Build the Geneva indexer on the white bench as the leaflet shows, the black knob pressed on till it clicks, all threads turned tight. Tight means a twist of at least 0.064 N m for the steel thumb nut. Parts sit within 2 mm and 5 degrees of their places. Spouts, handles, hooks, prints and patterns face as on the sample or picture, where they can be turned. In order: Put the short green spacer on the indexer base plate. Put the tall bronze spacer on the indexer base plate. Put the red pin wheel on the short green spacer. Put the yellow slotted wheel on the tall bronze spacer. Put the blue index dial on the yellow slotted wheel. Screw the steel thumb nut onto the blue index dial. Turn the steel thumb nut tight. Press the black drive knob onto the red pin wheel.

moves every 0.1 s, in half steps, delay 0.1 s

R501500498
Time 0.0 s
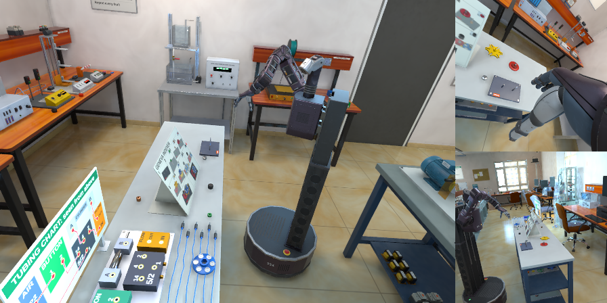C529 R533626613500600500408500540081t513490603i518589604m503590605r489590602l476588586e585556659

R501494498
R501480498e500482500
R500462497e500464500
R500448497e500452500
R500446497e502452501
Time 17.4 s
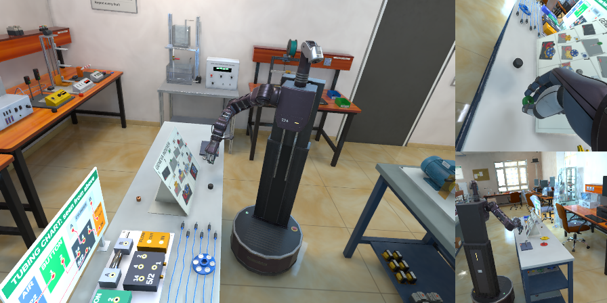C529 R495691568500600503458502409013t510530605i519556605m502555604r492534556l482533550e524638651

R489500614502506501500e604498543
R487502613504506501500e598502532
R487502613504508501500e592508518
R488502611503508500500e585514508
R489502610503506500500e576520497
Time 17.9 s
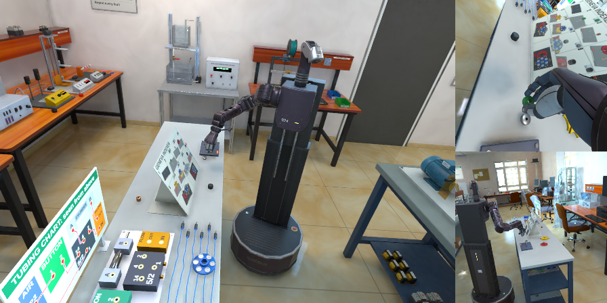C529 R492691596500600504453504412013t510530605i519556605m502555604r492534556l482533550e548637661

R489504607503506500500e562530485
R492508592502506501500e547534479
R494510571502504501500e529524483
R495514545
R497514525503502500500
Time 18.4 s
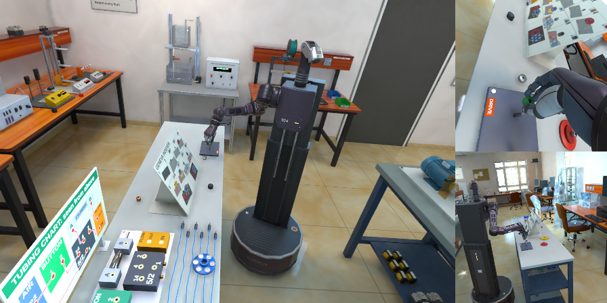C529 R489693621500600504448504415013t510530605i519556605m502555604r492534556l482533550e563643658

hold
hold
hold
hold
hold
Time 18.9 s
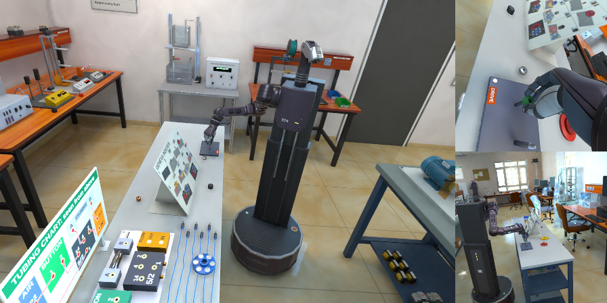C529 R489694624500600505447505415013t510530605i519556605m502555604r492534556l482533550e563644658

hold
R500500497
R499500494
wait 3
R501502498498500499500
R502506497496500499500
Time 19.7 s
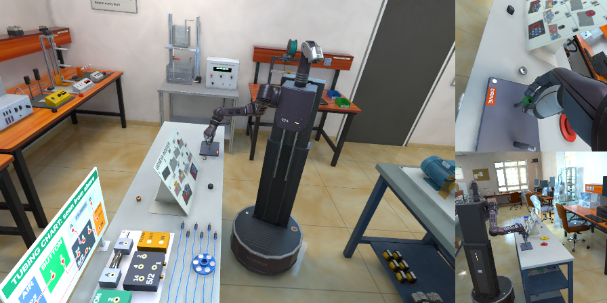C529 R489695624500600505447505415013t510530605i519556605m502555604r492534556l482533550e563644658

R502510497
R502514497
R501518498
R501522498
R501528498
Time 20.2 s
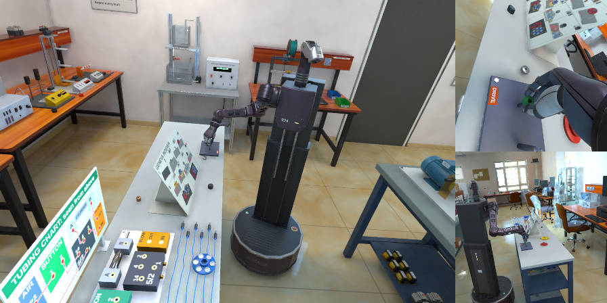C529 R489698624501600503447503415013t510530605i519556605m502555604r492534556l482533550e563645657

R502534497
R502530497
R501522498
R501510498
hold
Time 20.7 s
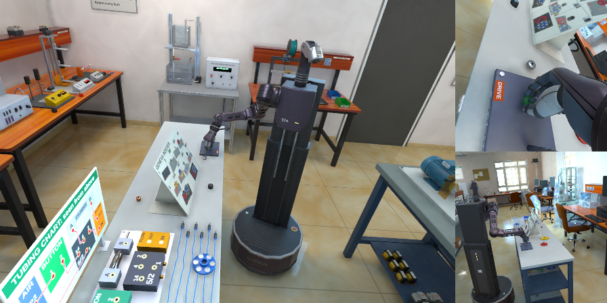C529 R489705624501600503447503415013t510530605i519556605m502555604r492534556l482533550e563648655

hold
Rt500512496i500496499m501493497
Rt500504499i500499500m500497499
Rt500499500i500501500m500501500
Rt500497500i500503500m500503500
Rt500495500i500505500m500505500
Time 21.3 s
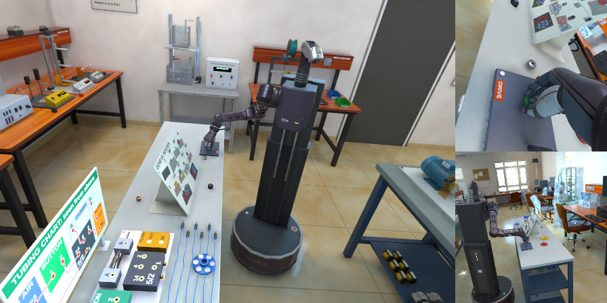C529 R489705624501600503447503415015t510529605i520556605m502556604r492534556l482533550e563648655

Rt502487499i500508500m501509501
Rt502490499m502506501
Rt502494500i500506500m503500501
R500494497m502496500
R500480497t501500500
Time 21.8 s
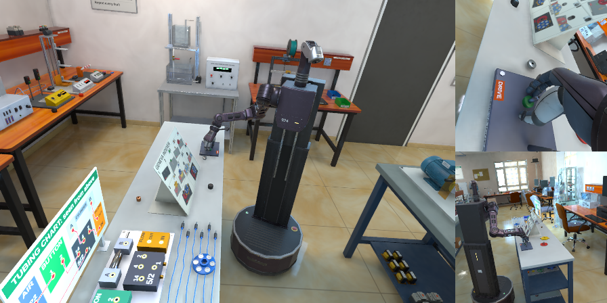C529 R489705624501600503447503415035t511517604i520565605m504564605r492534556l482533550e563648655

R500458497i500498500
R501436498i500495500
R497420505500506500500i500495500
R487412515500514500500
R476422527498524499500
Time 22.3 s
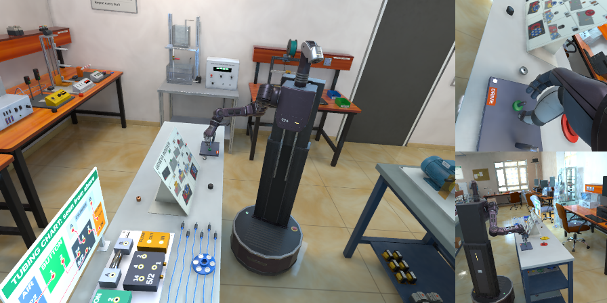C529 R488694624501600503446503416032t512517604i520562605m505561605r492534556l482533550e563643658

R469446534497532500500
R463470540499538502500e493508495
R461486541499540502500e493528483
R463496542499540502500e490532479
R463500542499540502500e489522485
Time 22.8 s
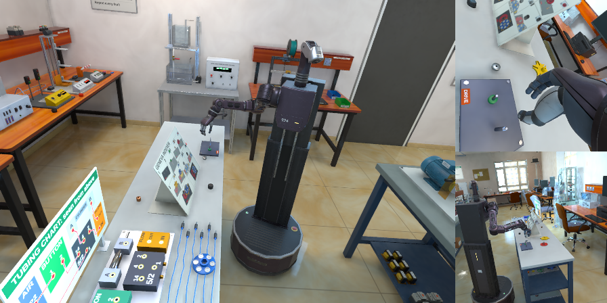C529 R481681633501600502426502433031t512517604i520561605m505561605r492534556l482533550e561641660

R463500542499540502500
R463500542499540502500
R466500538502534501500
R473498528502526501500
R483498517502518501500
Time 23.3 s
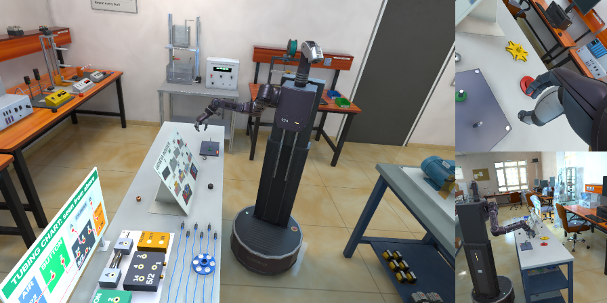C529 R471682644501600500408501461031t512517604i520561605m505561605r492534556l482533550e558645657

hold
hold
hold
hold
B499500501
B496499502
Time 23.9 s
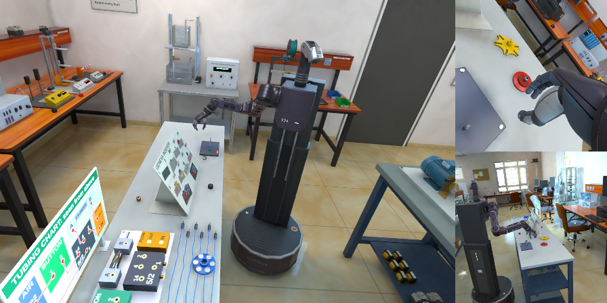C529 R469682647500600500405500468031t512517604i520561605m505561605r492534556l482533550e557645657

B491497505
B485496507
B480495509
B475493511
B471492514
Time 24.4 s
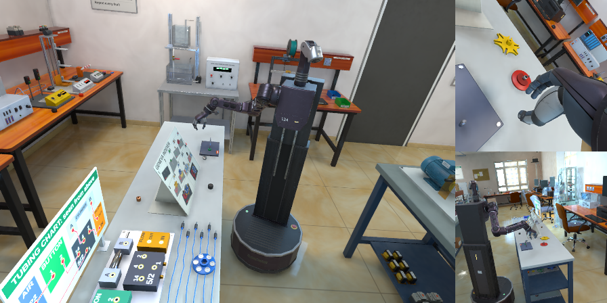C529 R469682650500600501406501467031t512517604i520561605m505561605r492534556l482533550e556645662

B466491516
B461489518
B457487520
B454487522
B450486524
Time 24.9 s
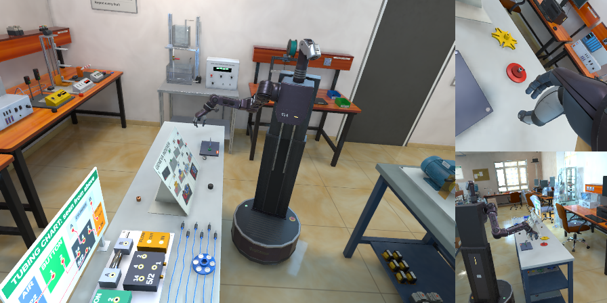C529 R468681660500600501408500461031t512517604i520561605m505561605r492534556l482533550e554645678

B447485526
B444484527
B441483528
B437482530
B436481530
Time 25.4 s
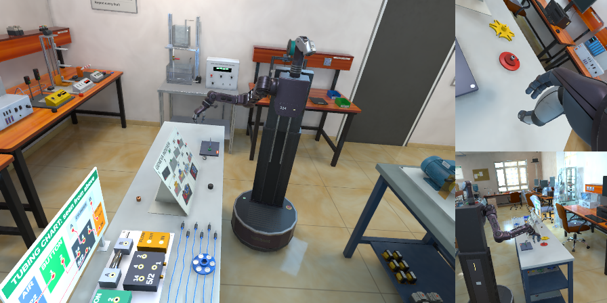C529 R465681676500600501412500453031t512517604i520561605m505561605r492534556l482533550e549645701

B433480531
B432480532
B432480533
B431480533
B430479533
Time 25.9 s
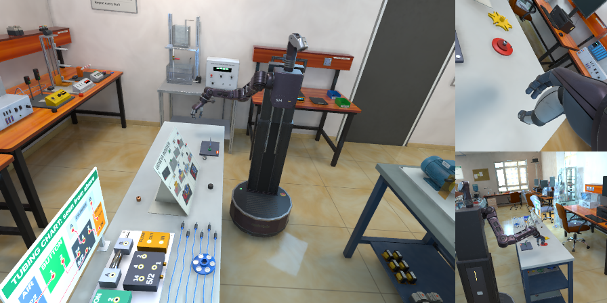C529 R459682696500600500418500443031t512517604i520561605m505561605r492534556l482533550e540645730

B430479533
B431480533
B431480533
B433480532
B434480531
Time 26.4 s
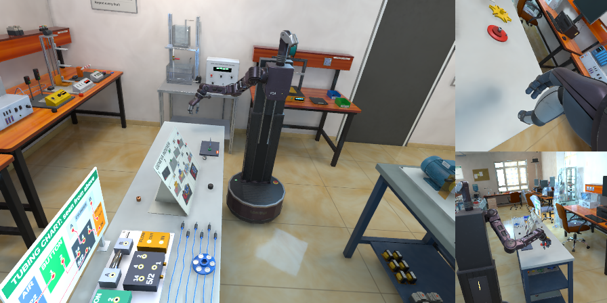C529 R451682715500600501425500434031t512517604i520561605m505561605r492534556l482533550e528645758

B437482530
B438482530
B441483529
B444484526
B448485524
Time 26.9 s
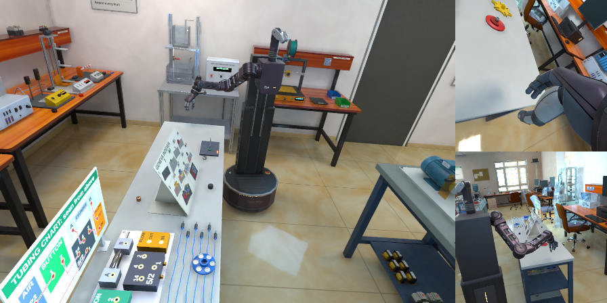C529 R442681731500600500433500426031t512517604i520561605m505561605r492534556l482533550e513645783

R502498497 B451486523
B454487522
B459489520
B463490518
B468491515
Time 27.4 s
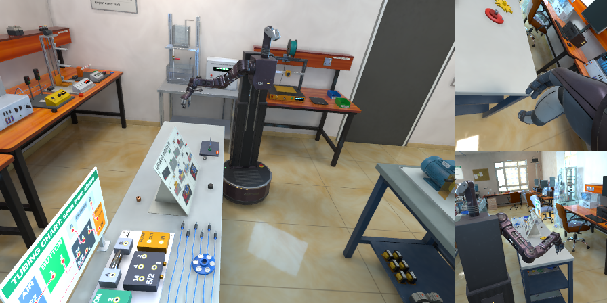C529 R433682743500600500439500421031t512517604i520561605m505561605r492534556l482533550e500645800

B471492513
B477493511
B482495509
B487497506
B491498504
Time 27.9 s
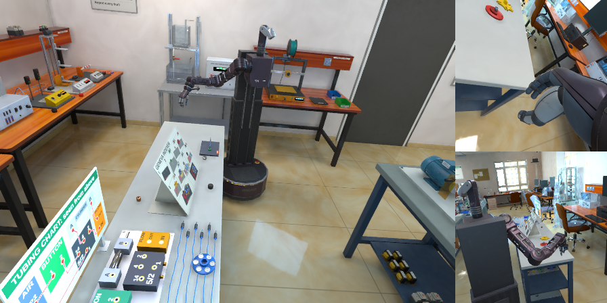C529 R428682750500600500442500418031t512517604i520561605m505561605r492534556l482533550e493645809

hold
B496496503
B492492506
B485485512
B479479516
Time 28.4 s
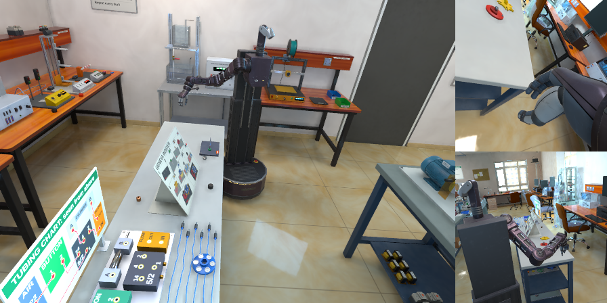C529 R427681750500600501444500417031t512517604i520561605m505561605r492534556l482533550e490645811

B473473521
B468468524
B464463528
B460459531
B456454535
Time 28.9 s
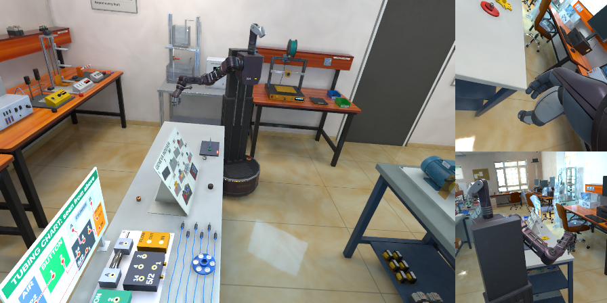C529 R413681750500600501450500413031t512517604i520561605m505561605r492534556l482533550e471645815

B453451538
B451449539
B449447540
B449446540
B449445541
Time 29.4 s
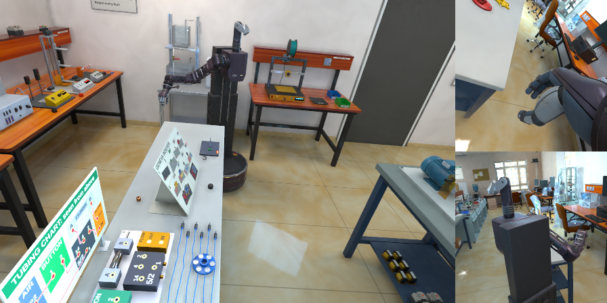C529 R388681745500600501462500407031t512517604i520561605m505561605r492534556l482533550e437645818

B448446541
B449447541
B451449538
B454451537
B457455534
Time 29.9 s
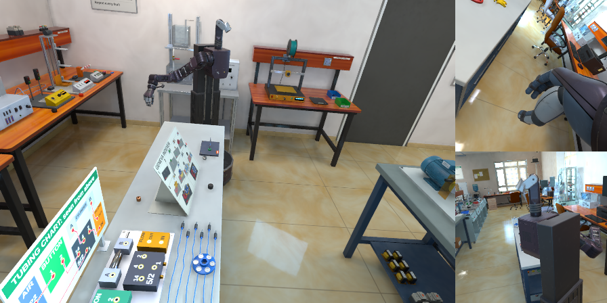C529 R363681737500600500476500403031t512517604i520561605m505561605r492534556l482533550e401645816

B460459531
B464463528
B469469524
B474474520
B479480516
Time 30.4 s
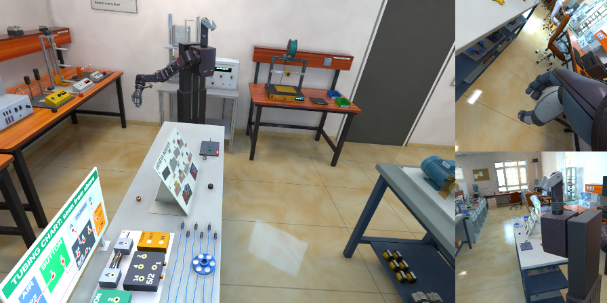C529 R344682729500600500486500401031t512517604i520561605m505561605r492534556l482533550e374645812

B485485512
B492492507
hold
hold
hold
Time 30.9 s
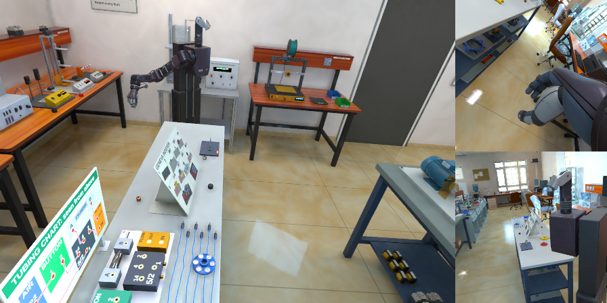C529 R339682726500600501490500400031t512517604i520561605m505561605r492534556l482533550e365645810

hold
hold
hold
hold
hold
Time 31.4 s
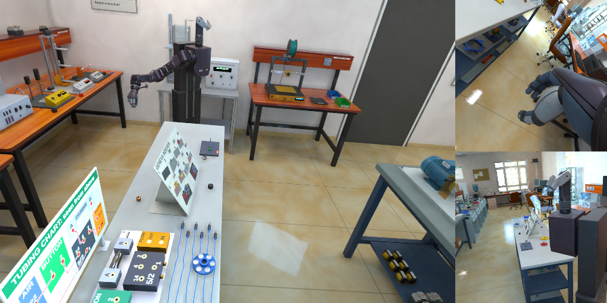C529 R339682726500600500490500401031t512517604i520561605m505561605r492534556l482533550e366645810

B499499501
B497495505
B492489511
B487481519
B482474526
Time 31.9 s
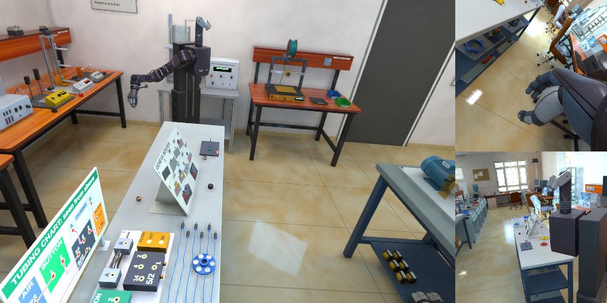C529 R339681724499600500491500400031t512517604i520561605m505561605r492534556l482533550e364645808

B477467533
B473462539
B470456545
B467451549
B465446553
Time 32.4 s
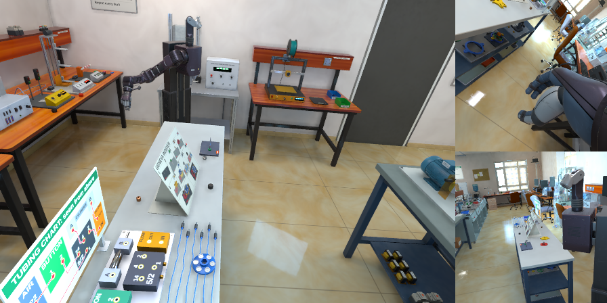C529 R331681708500600500504500400031t512517604i520561605m505561605r492534556l482533550e346645795

B462443557
B461440560
B460439561
B459437562
B459437563
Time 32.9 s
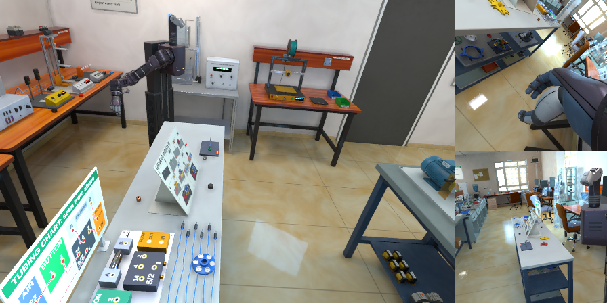C529 R323681681500600500524500403031t512517604i520561605m505561605r492534556l482533550e320645768

B459438562
B461440560
B462442558
B464445555
B466450550
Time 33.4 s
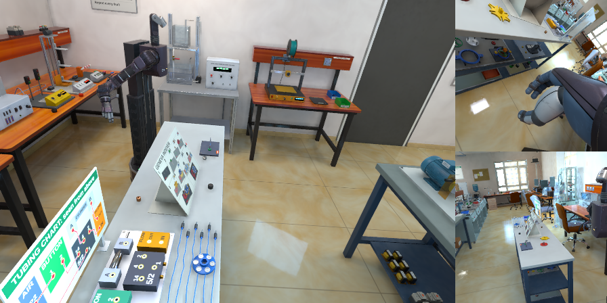C529 R322681650500600500544500410031t512517604i520561605m505561605r492534556l482533550e300645735

B470455545
B473460540
B477467534
B481473528
B485479521
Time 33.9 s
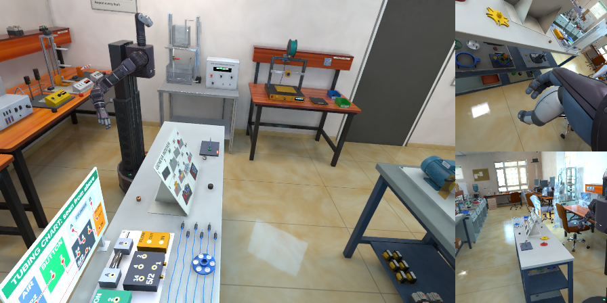C529 R325682628499600500558501418031t512517604i520561605m505561605r492534556l482533550e290645709

B490486514
hold
B498496504
B497493506
B493486512
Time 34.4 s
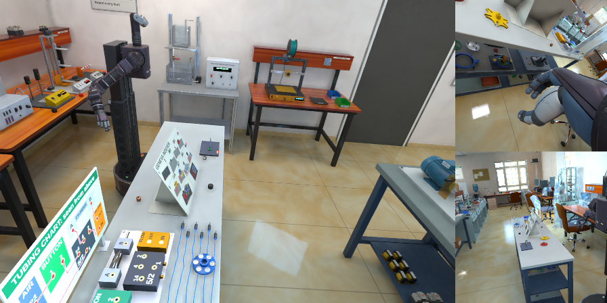C529 R326681622499600500561500421031t512517604i520561605m505561605r492534556l482533550e287645701

B489479517
B486471522
B484465527
B482459532
B479455536
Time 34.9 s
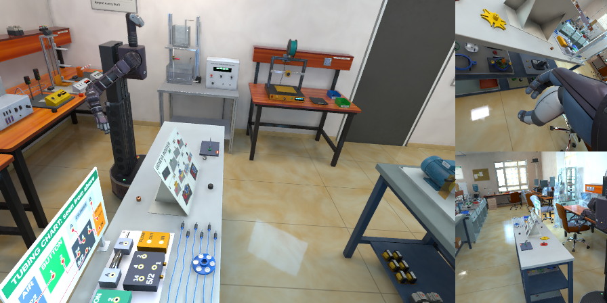C529 R329681610500600500566500425031t512517604i520561605m505561605r492534556l482533550e286645686

B477450540
B475446543
B474442546
B473438549
B473437550
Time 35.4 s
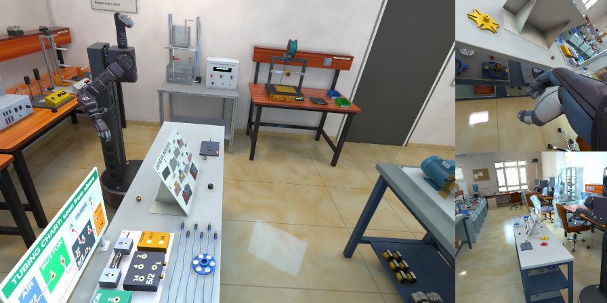C529 R340681586500600500577500436031t512517604i520561605m505561605r492534556l482533550e286645655

B472436551
R502498504 B471435552
B471434552
B471435551
B472437549
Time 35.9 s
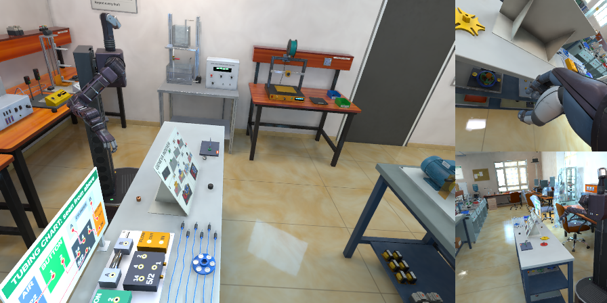C529 R358681558500600500587500451031t512517604i520561605m505561605r492534556l482533550e292645616

B473439548
B475442546
B476446543
B477451540
B479455536
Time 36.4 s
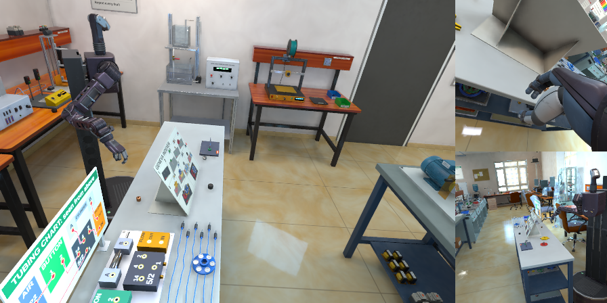C529 R379682535499600500594501466031t512517604i520561605m505561605r492534556l482533550e304645581

B482461531
B484466527
B487472522
B490479517
B493486511
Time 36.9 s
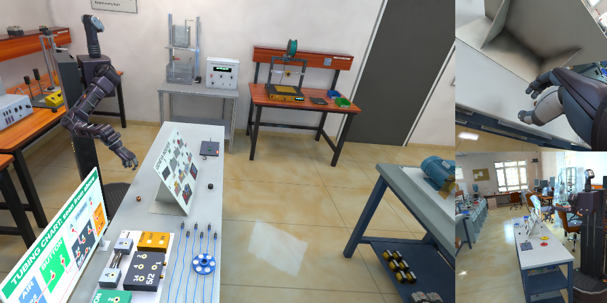C529 R394682522499600500597501477031t512517604i520561605m505561605r492534556l482533550e315645560

B496493506
hold
hold
hold
hold
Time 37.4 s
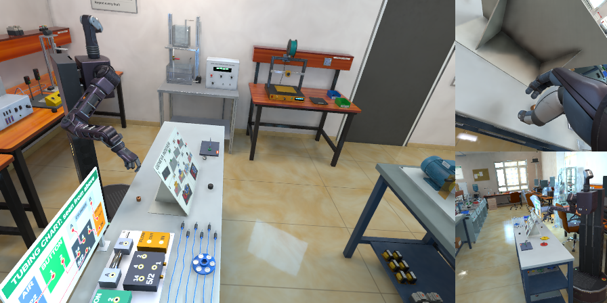C529 R397681520499600500598500479031t512517604i520561605m505561605r492534556l482533550e317645556

R501502498
R504506491500502500500
R508510481500504500500
R515520464500508500500
R521530446500512500500
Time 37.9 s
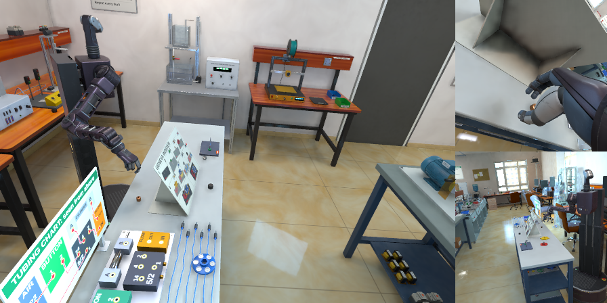C529 R398683518499600500597500477031t512517604i520561605m505561605r492534556l482533550e318645555

R526540431500516500500
R528544425500518500500
R526544431498516499500
R520540443498512499500
R514534463497508500500
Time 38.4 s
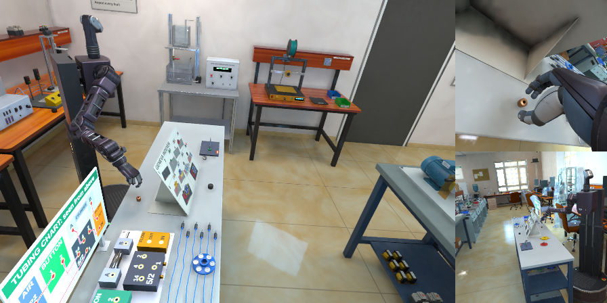C529 R404692502500600501594501466031t512517604i520561605m505561605r492534556l482533550e332646551

R508524481497506500500
R503514495
R500504500
hold
hold
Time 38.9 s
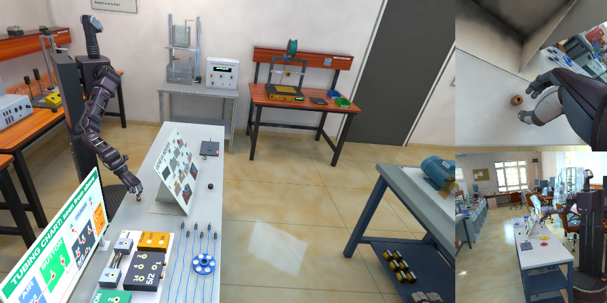C529 R406698496500600500592500462031t512517604i520561605m505561605r492534556l482533550e338646550

hold
R507506505
R513516506
R516528509
R514534508500500500500
R508532506
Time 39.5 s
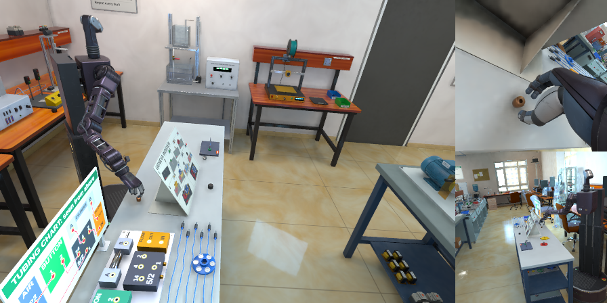C529 R408701496500600500592500462031t512517604i520561605m505561605r492534556l482533550e340647551

R502524504
R499514504
hold
hold
hold
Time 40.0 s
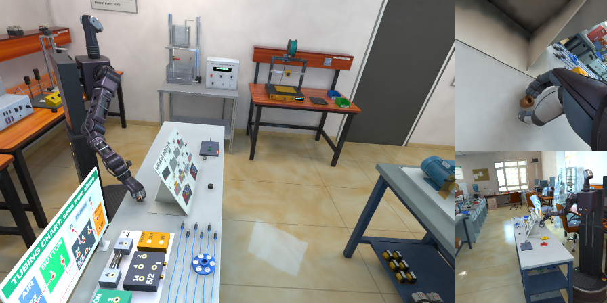C529 R409706497500600500592500462031t512517604i520561605m505561605r492534556l482533550e343649552

hold
hold
R499498502
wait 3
Rt500505501i499498501m499497501
Rt500507500i499495499m499495498
Rt501508500i499495499m499495498
Rt501509499i500495499m499495498
Rt501508499i500495499m499496499
Rt501509499i500495499m500496499
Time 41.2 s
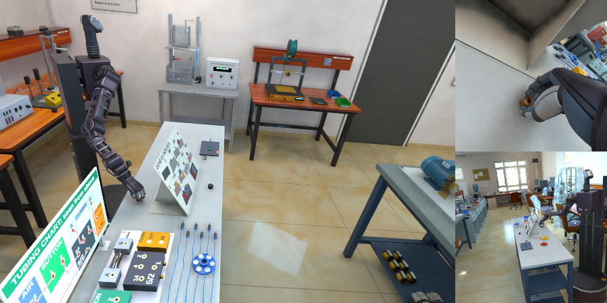C529 R409706497500600500592500462017t513526605i519556605m503555603r492534556l482533550e343648552

Rt501510498i499495499m500496499
Rt500510498
R500498503t499510498
Rt499511497i500494498
Rt499511497
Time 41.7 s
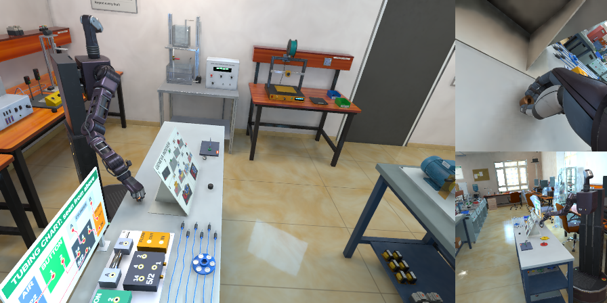C529 R409706497500600500592500462014t513528605i518556605m503554603r492534556l482533550e343648552

hold
hold
R500488503
R499474504
R500450507
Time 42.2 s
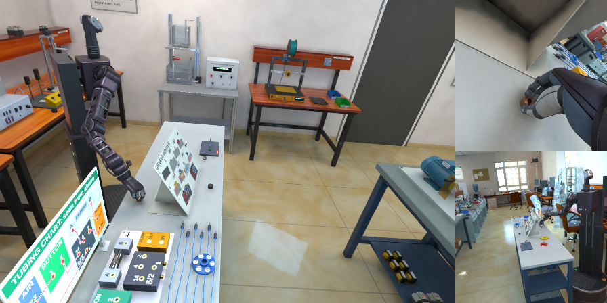C529 R409706497500600500592500462014t511528605i519555604m503554603r492534556l482533550e342648552

R501432516
R509416533500498497500
R513412555500496497500
R513432582500494497500
R516456604500492497500
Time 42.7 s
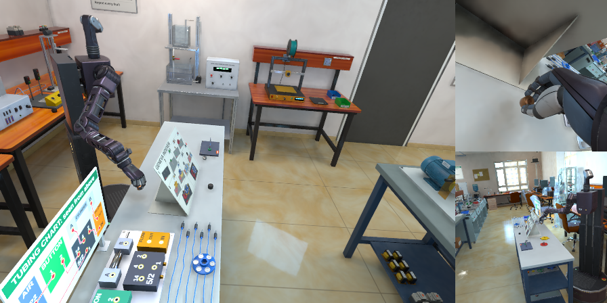C529 R410690502501600500593499463014t511528605i519555604m503554603r492534556l482533550e335645550

R515480615499492494500
R514492620499492494500e476538542
R511498620499494494500
R511500620501494496500
R510500622499492494500
